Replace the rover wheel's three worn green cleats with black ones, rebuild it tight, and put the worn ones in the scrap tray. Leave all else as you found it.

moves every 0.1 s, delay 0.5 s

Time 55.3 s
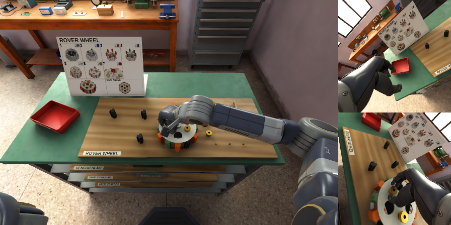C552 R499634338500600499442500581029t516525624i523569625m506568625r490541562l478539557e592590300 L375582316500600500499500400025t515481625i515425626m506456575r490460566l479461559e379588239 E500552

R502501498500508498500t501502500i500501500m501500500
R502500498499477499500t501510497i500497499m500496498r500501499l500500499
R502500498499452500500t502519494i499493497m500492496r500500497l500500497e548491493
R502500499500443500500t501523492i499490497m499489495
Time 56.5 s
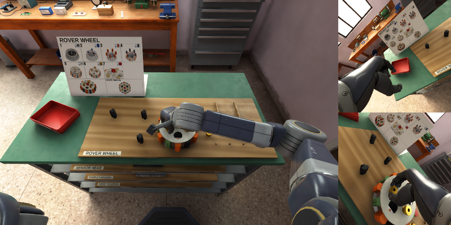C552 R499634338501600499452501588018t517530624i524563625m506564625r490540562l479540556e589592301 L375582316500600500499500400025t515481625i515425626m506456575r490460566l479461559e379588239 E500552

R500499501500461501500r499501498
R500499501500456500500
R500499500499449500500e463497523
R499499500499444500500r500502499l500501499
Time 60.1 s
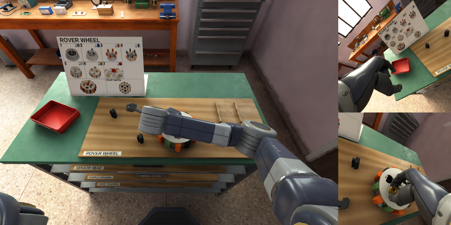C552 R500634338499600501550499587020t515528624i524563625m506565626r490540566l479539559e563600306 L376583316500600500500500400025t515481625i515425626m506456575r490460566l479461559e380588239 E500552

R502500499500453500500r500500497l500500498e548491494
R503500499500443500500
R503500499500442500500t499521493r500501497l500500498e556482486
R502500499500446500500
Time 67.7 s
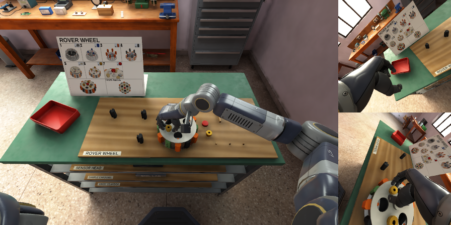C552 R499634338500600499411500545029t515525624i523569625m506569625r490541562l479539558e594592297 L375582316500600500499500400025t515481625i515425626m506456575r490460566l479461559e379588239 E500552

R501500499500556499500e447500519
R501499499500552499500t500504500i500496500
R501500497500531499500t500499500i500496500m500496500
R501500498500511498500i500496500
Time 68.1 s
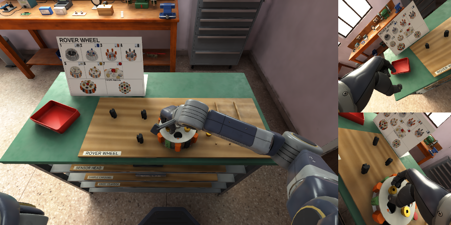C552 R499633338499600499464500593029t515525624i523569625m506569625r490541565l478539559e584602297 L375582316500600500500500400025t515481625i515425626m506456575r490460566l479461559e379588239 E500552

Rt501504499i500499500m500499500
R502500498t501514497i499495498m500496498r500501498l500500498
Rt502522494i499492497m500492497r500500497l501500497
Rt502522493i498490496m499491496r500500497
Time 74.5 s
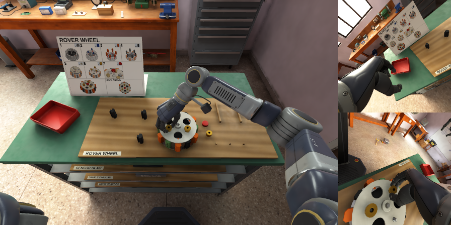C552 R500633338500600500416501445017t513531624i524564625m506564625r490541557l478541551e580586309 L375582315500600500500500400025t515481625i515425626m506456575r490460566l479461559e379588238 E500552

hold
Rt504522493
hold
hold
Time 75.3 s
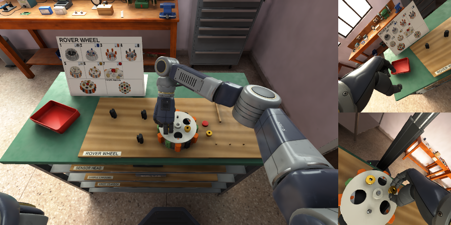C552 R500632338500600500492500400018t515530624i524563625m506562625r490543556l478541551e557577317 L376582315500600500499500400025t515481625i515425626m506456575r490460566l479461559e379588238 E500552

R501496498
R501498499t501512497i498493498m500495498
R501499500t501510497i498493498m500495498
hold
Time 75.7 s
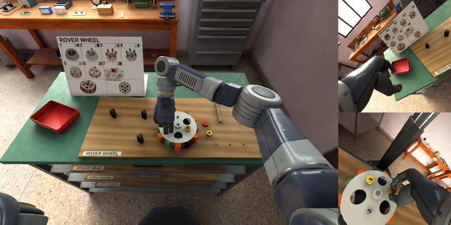C552 R500632338500600500492500400018t515529624i523563625m506562625r490543556l478541551e557576317 L375582315500600500499500400025t515481625i515425626m506456575r490460566l479461559e379588238 E500552

Ri499494498
R502497499500501500500
R503493499500502500500
R510491499500508500500
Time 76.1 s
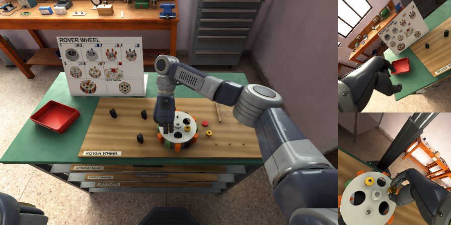C552 R500631338500600500491500400018t516530624i524564625m506563625r490543556l478541551e557576318 L375582315500600500500500400025t515481625i515425626m506456575r490460566l479461559e379588239 E500552

R524493501500521500500e537503494
R538497503500534500500e556509486
R547499503500541500500m500496499e565515476
R549500503500544501500t501511497m500495498e565517467
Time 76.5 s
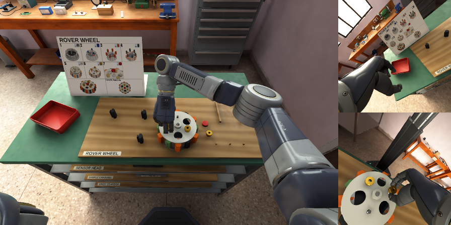C552 R500630338500600500491500400019t516530624i524564625m506563625r490543556l478541551e557576318 L375582315500600500499500400025t515481625i515425626m506456575r490460566l479461559e379588239 E500552

R549499503500545501500t501513496i498493498e560516460
R549499503500545500500t501515496i498492498m500493497e553515454
R549499503500545500500i498491498e546514450
R550499504499546500500e539512448
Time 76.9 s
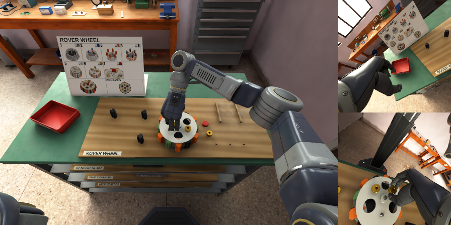C552 R510628339501600500461500408019t516530624i524564625m506563625r490543556l478541551e573578315 L376582315500600500499500400025t515481625i515425626m506456575r490460566l479461559e380588238 E500552

R550500504499545500500e531511448
R546503503500542500500e523511451
R537510502500534500500e514512459
R526520502500524500500e505513470
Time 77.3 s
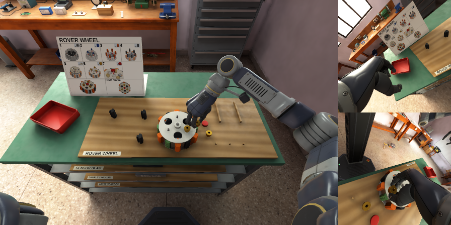C552 R531628341500600500412500453018t516530624i524564625m506563625r490543556l478541551e599585297 L375582315500600500499500400025t515481625i515425626m506456575r490460566l479461559e379588239 E500552

R515532501500513499500t501514496i499492498m500494498e497516481
R506537500500506499500e493517488
R502533499t501515495i498491497e493514493
R501525499m500493497e494510496
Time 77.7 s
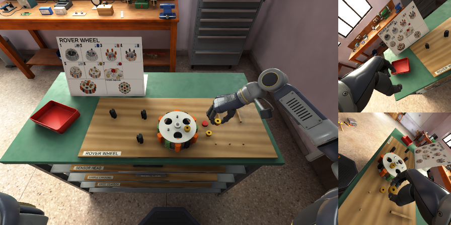C552 R552628343500600500402500519018t516530624i524564625m506563625r490543556l478541551e613590274 L375582316500600500499500400025t515481625i515425626m506456575r490460566l479461559e379588239 E500552

R500517499t501513496i498492497m500494497e496507498
R500510499t501508498i499495499m500496499
R500505499t500501500i500499500m500499500
Rt500499500i500501500m500501500
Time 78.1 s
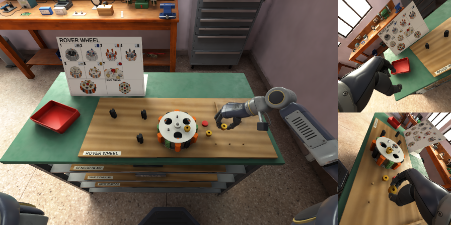C552 R559641343500600499410500543018t515530624i524564626m506563625r490543556l478541551e613597264 L375582316500600500500500400025t515481625i515425626m506456575r490460566l479461559e379588239 E500552

Rt500498500i500502500m500503500
Rt500497500i500504500m500504500
Rt500494500i500507500m500507500r500499501l500499501
Rm500506500r500497503l501498503
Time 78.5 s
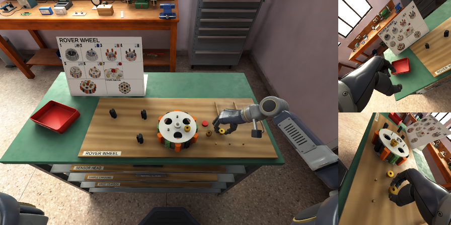C552 R560650343500600499410500543018t515530624i524564625m506563625r490543556l478541551e611601263 L375582316500600500499500400025t515481625i515425626m506456575r490460566l479461559e379588239 E500552

Rt500496500r500498506l500498505
hold
R501498499r500500503l500500502
R501492499r500500502l500501503
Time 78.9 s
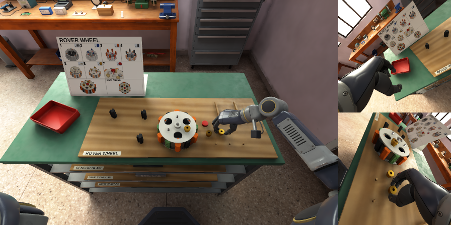C552 R559650343500600500410500543024t515527624i524566626m506566625r490543556l478541551e611601263 L375582316500600500499500400025t515481625i515425626m506456575r490460566l479461559e379588239 E500552

R500484499r500500502
R500472499r500500502l501500502
R500463499r500500502l501500501e509484506
R498462499500503500500r500500502e509483505
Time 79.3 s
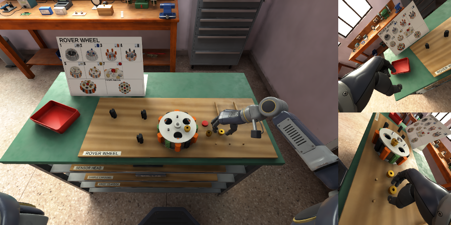C552 R559650343500600500410500543035t515522624i524572626m506572625r490540561l478539555e611601263 L375582316500600500500500400025t515481625i515425626m506456575r490460566l479461559e379588239 E500552

R494466498500508500500t500499500i500501500m500501500r500500502l500500501e507487503
R486476497500518500500e504494498
R477486496500528500500m500501500l500499501e499504497
R470494494500535500500e485524500
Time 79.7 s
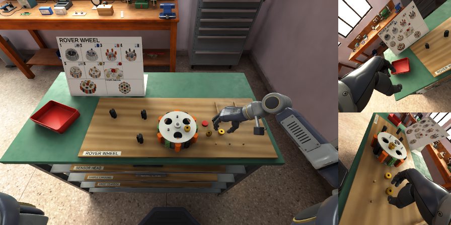C552 R559643343500600500410500543035t515522624i524572626m506572625r490540564l478540558e612598264 L375582316500600500499500400025t515481625i515425626m506456575r490460566l479461559e379588239 E500552

R466498494500539500500e472538506
R465499495500542500500e468532517
R465500495500544500500e467521530
R465500495501544500500e462515541
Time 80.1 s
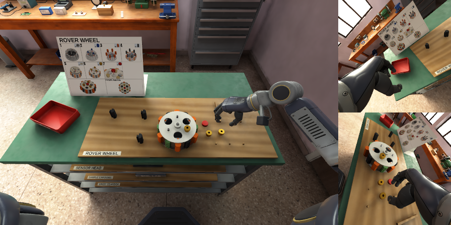C552 R556629343500600500417500556037t515521624i524573626m506573625r490540566l479540559e615593265 L375582316500600500499500400025t515481625i515425626m506456575r490460566l479461559e379588239 E500552

R465500494501543500500e455508550
R466500494500541500500e450500552
R469500495500539500500e446497546
R476500496500529499500e465480543
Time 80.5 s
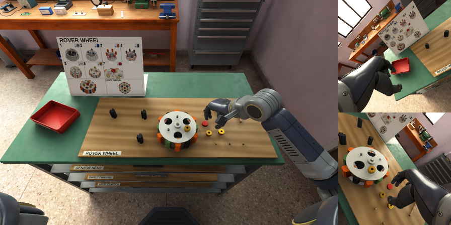C552 R542627341500600499460501592037t515521624i524573626m506573625r490540566l478539560e606605268 L375582316500600500500500400025t515481625i515425626m506456575r490460566l479461559e379588239 E500552

R485500496499518499500e489461541
R495500498499510500500e499465528
R500500498500505500500e500483512
R500500498
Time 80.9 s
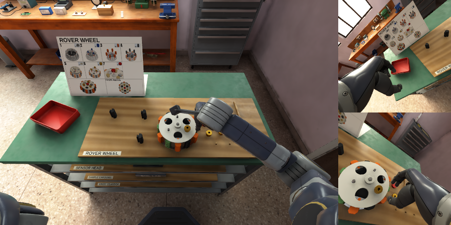C552 R527627339499600500524500597037t515521624i524573626m506573625r490540566l478539560e588609287 L375582316500600500500500400025t515481625i515425626m506456575r490460566l479461559e379588239 E500552

hold
hold
hold
R501504499t500501500i500497500m500498500
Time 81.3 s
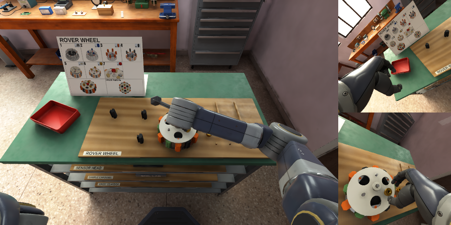C552 R519627338500600500554500584037t515521624i524573626m506573625r490540566l478539560e579597303 L375582316500600500500500400025t515481625i515425626m506456575r490460566l479461559e379588239 E500552

R501508499t500503500i499498500m500499500
R501511499t501510499i499494499m500495499r500500498l500500498
R500512499t500502500i500498500m500499500r499500500l501500500
R500510499t501509498i500494499m500495499r500500499l501500499
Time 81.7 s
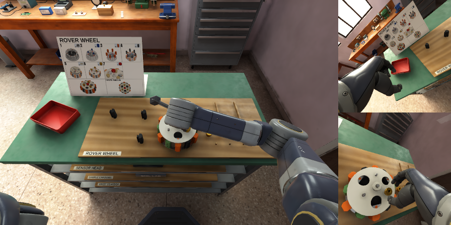C552 R519627338500600501555499584037t515521624i524573626m506573625r490540566l478539560e579596304 L375582316500600500500500400025t515481625i515425626m506456575r490460566l479461559e379588239 E500552

R501508499t500500501i500498500m500498500r500500501l500500501
R501505499t500502500i500496500m500496500
Rt499496501i500497501m500496501
R501500499i500496500
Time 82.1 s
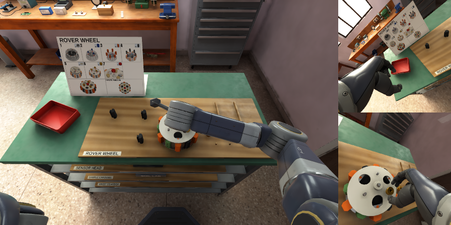C552 R519630338500600500555500584031t515524624i523570625m506571625r490540566l478539559e579598303 L375582316500600500500500400025t515481625i515425626m506456575r490460566l479461559e379588239 E500552

Ri500501500m500498500
Rt501509498i499496498m500497498r500500499l501500499
Rt502518496i499492498m500494497r500500497l501500497
Rt502523493i499488497m499491496
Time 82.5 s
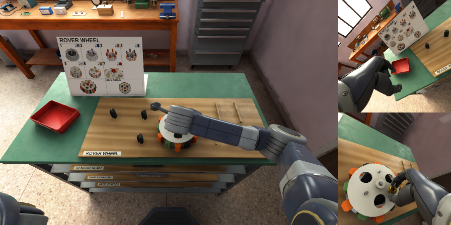C552 R519634338500600500555499584024t515528624i524566625m506567625r490540566l478539559e579599302 L375582316500600500499500400025t515481625i515425626m506456575r490460566l479461559e379588239 E500552

Rt501516495i499490497m499492497r500500497l501500497
Rt502517495i498489497m499491497r500500497l501501497
hold
R501500499500496500500t502513496i498491497m500493497r500500497l500500498
R501500500500475500500r500500497l500500498e526489494
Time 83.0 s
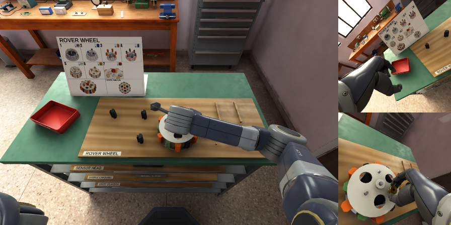C552 R519634338500600500555500584020t515530624i524564625m506564625r490540565l479539558e579599301 L375582316500600500499500400025t515481625i515425626m506456575r490460566l479461559e379588239 E500552

R501499500500453501500l500500498
R501499499499443501500t502516496r500501498l500501498e556476476
R501500498500443500500t501517495i499491498e551470476
R501499498500447500500t501519494i499490497m500493498r500501499l500501499
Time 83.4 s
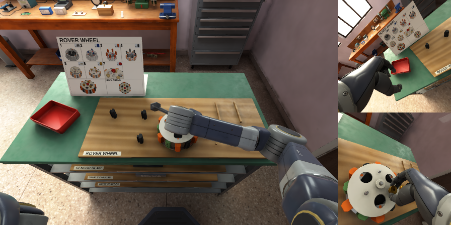C552 R519634338500600501555499584018t515530624i524564625m505564625r490540561l479540555e579599301 L375582316500600500500500400025t515481625i515425626m506456575r490460566l479461559e379588239 E500552

R500500498500452501500t501521493i498488496m500491497r499501499l500501499
R500500499500457501500i498487496
R500500499500461501500t501520493r500501499
R500500499500464501500r500501499e503472507
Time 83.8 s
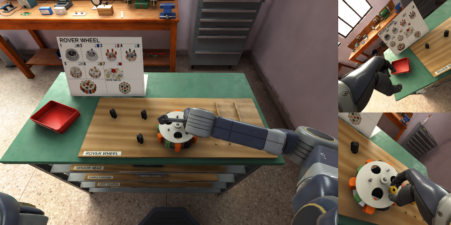C552 R518634338500600499487501599018t516530624i523564625m505563624r490540558l479540552e601589293 L375582316500600500499500400025t515481625i515425626m506456575r490460566l479461559e379588239 E500552

R500500500500466501500
R500500500500464500500e493500509
R500499499500461501500e487507513
R500500499500459501500
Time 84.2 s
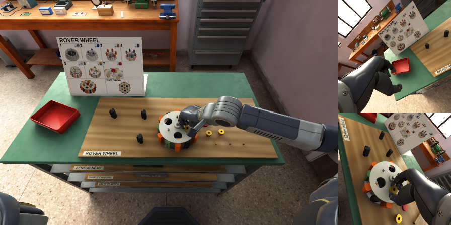C552 R519634338501600500431501572017t516531624i524563625m505563625r490541557l478541551e609578289 L375582316500600500499500400025t515481625i515425626m506456575r490460566l479461559e379588239 E500552

R500500499500452500500
R500500499500445499500e461504533
R499500499499441500500e453495537
R499500499499441500500
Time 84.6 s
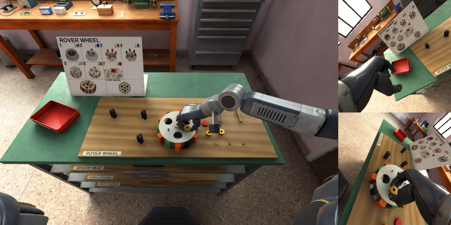C552 R519634338501600500404501526017t516530624i524563625m505563625r490542556l478541551e609571293 L375582316500600500500500400025t515481625i515425626m506456575r490460566l479461559e379588239 E500552

R499499498500441499500e446490530
R500499498500445499500t499516495i498491497m501494498r500501500
R500499498500467499500t499505498i499497499m500498499
R500499498500495499500t500499500i500501500m500501500r500499500
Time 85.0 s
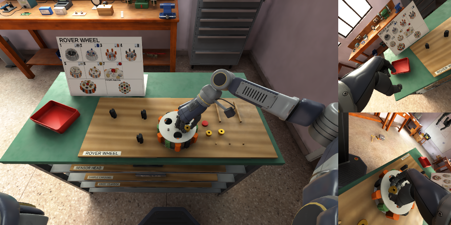C552 R519634338500600500410500456017t516530624i524563625m505563625r490542556l478541551e598575302 L375582316500600500499500400025t515481625i515425626m506456575r490460566l479461559e379588239 E500552

R501500498500524500500t499498500i500502500m499502500r500499500e519502493
R501500498500546500500t499497500i500503500m500504500
R502500498500556499500i500503500m500504500e547510475
R502500498500558499500t501498500
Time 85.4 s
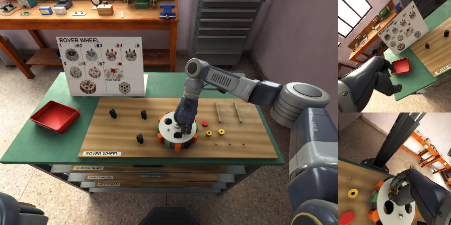C552 R519634338500600500475500403017t517530624i524563625m505562625r490542556l478541551e577571315 L375582315500600500500500400025t515481625i515425626m506456575r490460566l479461559e379588238 E500552

R501499498500558500500t500499500i500502500r500500501l500500501e545506466
R500499499500556501500m500501500r500500503l500499503
R501499499500549501500t499500500m501502500r500499503e530493474
R501499498500541501500t499500500r500499507l501498506e521480484
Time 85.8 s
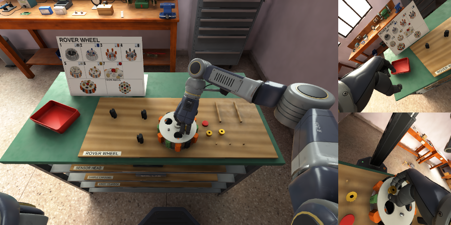C552 R519634338500600500449500414023t516527624i524565625m505565625r490542556l478541551e584572312 L375582315500600500499500400025t515481625i515425626m506456575r490460566l479461559e379588238 E500552

R501499499501537500500l501499504
R500500499501534500500i499500500l500500503
R500500498500532500500m500501501r500500502l500500502e503490498
R500500498500531500500e502517494
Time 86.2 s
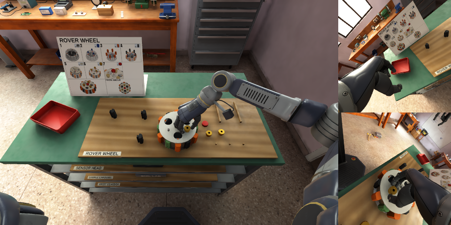C552 R519635338501600500401501483028t516525624i524568625m505567625r490542558l478541552e603575298 L375582316500600500499500400025t515481625i515425626m506456575r490460566l479461559e379588239 E500552

R500500499500532500500e499546489
R500499500500538500500r500500501e490559490
R502499500501544500500l500500501
R501499500501549500500
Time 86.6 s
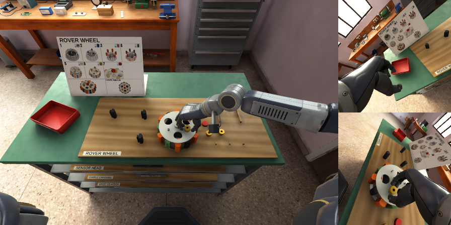C552 R519634338500600500408500540028t516525624i524569625m506568624r490541564l479539557e610565293 L375582316500600500499500400025t515481625i515425626m506456575r490460566l479461559e379588239 E500552

R500500500500554500500i500499500m500499500e458532522
R500500500500558499500t500504500i500495500m500495500
R501500500500558499500m500495500e440523527
R501500498500544499500i500495500m500494500
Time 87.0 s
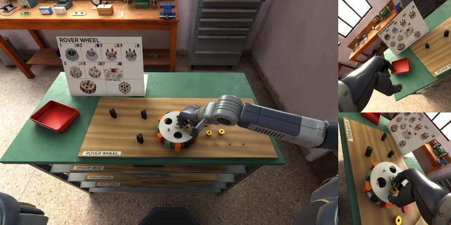C552 R518634338500600499440501580029t515525624i523568625m506569625r490540565l479539559e608580289 L375582316500600500499500400025t515481625i515425626m506456575r490460566l479461559e379588239 E500552

R501500497500522498500t500501500i500499500m500499500
R502500498499492499500t501509498i500496499m500496498r500500499l501500499
R502500498499463499500t502517495i499492497m499492496r500500497l501500497e537486488
R502500498500446500500t502521493i499490496m499490495e553477479
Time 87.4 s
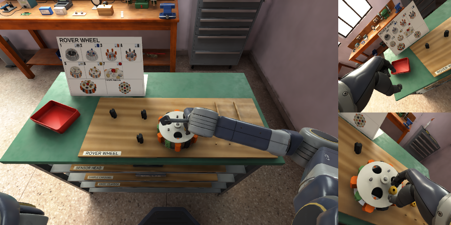C552 R518634338499600500515500599027t515526624i523567625m506568626r490540566l478539560e592595297 L375582316500600500500500400025t515481625i515425626m506456575r490460566l479461559e379588239 E500552

R502500498500441500500t501520493r500500497l501500497
R502499498500444500500t500521493i498490497m500490496r500500497l501500498e546470476
R501499499500450500500i498489497l500500498
R501500499500454500500r500500497l500500498
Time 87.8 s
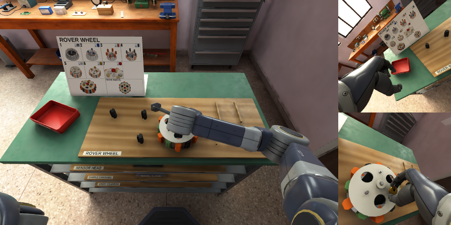C552 R519634338499600500546500589021t515528624i524563626m506565626r490540566l479539559e583599300 L375582316500600500499500400025t515481625i515425626m506456575r490460566l479461559e379588239 E500552

R502500499500459501500t500520493l500500498
R502499500500463501500r500500497l500501498
R502499501500464501500
R501499501500463501500
